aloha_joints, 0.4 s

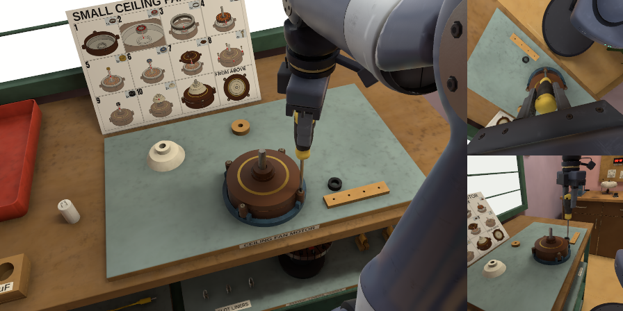R joints 21 6 99 0 74 -62, 364 -120 234, 1 -1 -100, -65 76 -1, 33. Torso joints 436. Base. Camera 22 190 674, 61 -31 -73, -53 -84 -8
[0.374, 0.107, 1.733, -0.004, 1.293, -1.075, 0.30, 0.436, 0.000, 0.000, 0.000]

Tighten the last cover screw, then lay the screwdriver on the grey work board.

[0.371, 0.105, 1.739, 0.002, 1.289, -0.114, 0.22, 0.436, 0.000, 0.000, 0.000]
